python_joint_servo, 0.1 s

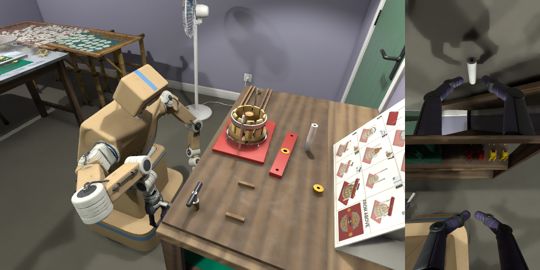R joints 142 47 -101 143 -84 8 -81, 389 -285 486, 17 -3 -98, -7 -100 2, 7, tips 0 -12 146, 0 11 147. L joints 56 34 -122 62 25 -10 -19, 375 249 48, 45 -37 -81, 64 77 0, 34, tips 0 25 146, 0 -25 146. Torso joints 9. Base. Camera 771 -760 1394, -30 74 -61, 93 38 0
right.servo_j([2.474, 0.816, -1.762, 2.489, -1.461, 0.142, -1.415])
right.gripper.move(0.007)
right.move_thumb(0.000, -0.012, 0.146)
right.move_index(0.000, 0.011, 0.147)
left.servo_j([0.979, 0.589, -2.137, 1.086, 0.440, -0.167, -0.324])
left.gripper.move(0.034)
left.move_thumb(0.000, 0.025, 0.146)
left.move_index(0.000, -0.025, 0.146)
torso.move(0.009)
base.move(0.000, 0.000, 0.000)

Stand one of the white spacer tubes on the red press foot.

right.move_index(0.000, 0.012, 0.147)
left.servo_j([0.962, 0.567, -2.131, 1.033, 0.440, -0.141, -0.314])
